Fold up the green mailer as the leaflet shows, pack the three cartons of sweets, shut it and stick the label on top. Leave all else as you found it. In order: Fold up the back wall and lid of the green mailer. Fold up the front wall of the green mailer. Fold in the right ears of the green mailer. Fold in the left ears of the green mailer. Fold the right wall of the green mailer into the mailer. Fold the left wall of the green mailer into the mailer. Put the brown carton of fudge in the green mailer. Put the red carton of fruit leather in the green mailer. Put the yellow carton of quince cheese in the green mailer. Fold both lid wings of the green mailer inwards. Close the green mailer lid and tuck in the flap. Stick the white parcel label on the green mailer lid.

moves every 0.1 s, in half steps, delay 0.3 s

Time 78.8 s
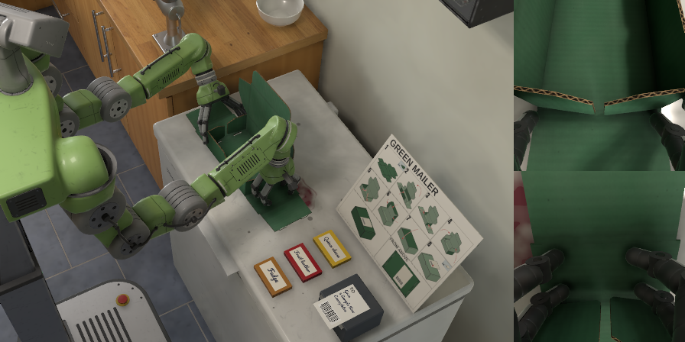C552 R526900546500600501415501448054t519462647i518532646m482541646r482462647e467848497 L491897601535573441415500448126t518578646i518422644m482433648r482558648e413848584

Ri500511501m500492501
Rr500502501
Rt500506500i500496501m500493500r500506500 L504506496
Rt500511500i500489500m500488500r500512500 L504514496
R492526494t500512500i500488500 L504518496
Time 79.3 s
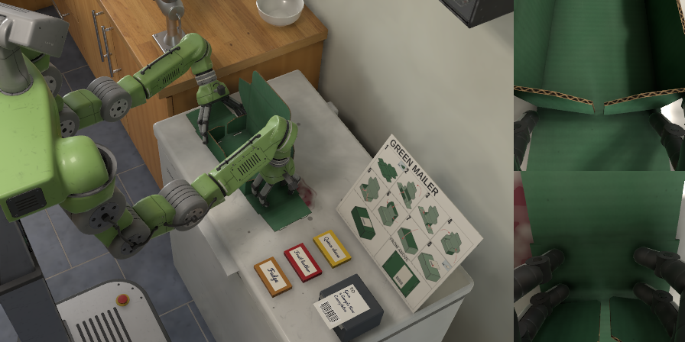C552 R526900546500600501415500448061t519462647i518539646m482540647r482462647e467848498 L491897601535573441414500448126t519578646i518422644m482433648r482558648e413848584

R495512494t500505500i500488500m500488500r500512500 L503526494t499497499r500495500
R499500496t500504500i500490500m500488500r500512500 L503528494t498498498r500494500
R500486497m500494500r500506500 L500528494t498498498
R500474497504512499500m500495500r500505500 Lt499493500r500495501
R500468497513534496500t500505499i500494499m500494499r500506499 Lt500489504
